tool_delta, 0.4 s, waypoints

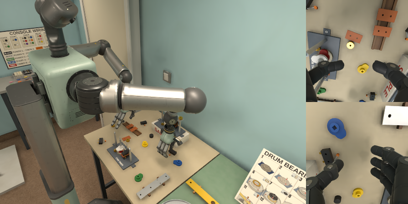R 86 837 807, -3 100 -3, -71 -5 -71, 48, tips 0 -34 145, 23 33 146, 0 32 147, -23 32 147. L -174 782 1026, -1 100 -1, 69 1 72, 46, tips 0 36 133, 23 -100 131, 0 -29 130, -23 -100 132. Base. Camera 939, 0 53 85, 100 0 0

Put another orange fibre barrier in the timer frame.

R500500500500500500501t500499500i500500500m500499500r500500500 L499504515499501572497t500498496i500498498m500501500r500497497 B500500500
